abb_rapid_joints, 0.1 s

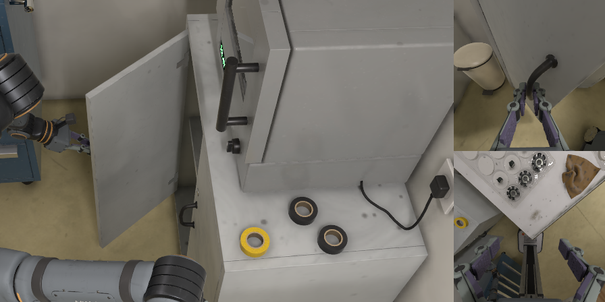R joints 105 -23 11 7 -115 25, 604 31 1193, 0 0 -100, 0 -100 0, 106. L joints -45 18 35 -135 -52 21, -54 532 559, 57 59 -57, 72 -69 0, 11. Torso joints 690. Camera 802 -267 2231, -28 51 -82, 79 60 11
T_ROB_R: MoveAbsJ [105.3,-23.3,10.9,6.6,-114.9,25.4], vmax, fine, tool0;
T_ROB_R: g_MoveTo 105.9;
T_ROB_L: MoveAbsJ [-45.2,18.1,35.1,-134.7,-52.5,21.1], vmax, fine, tool0;
T_ROB_L: g_MoveTo 11.3;
Set_torso [690.4];

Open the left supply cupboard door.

T_ROB_L: MoveAbsJ [-45.0,18.0,34.8,-134.9,-52.6,21.2], vmax, fine, tool0;
T_ROB_L: g_MoveTo 28.5;
